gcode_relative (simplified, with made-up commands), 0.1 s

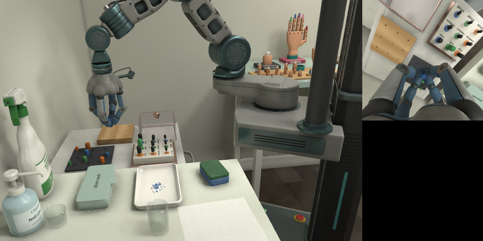R 550 255 124, 1 0 -100, -28 96 0, 9, tips 0 -12 157, 15 0 157, 0 15 157, -13 0 157. Base. Camera -20 951 485, 38 -84 -40, -92 -39 -4

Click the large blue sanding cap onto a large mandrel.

G91 G1 X-15.6 Y-7.1 Z0.3 A0.0 B0.1 C-3.8 S0.0
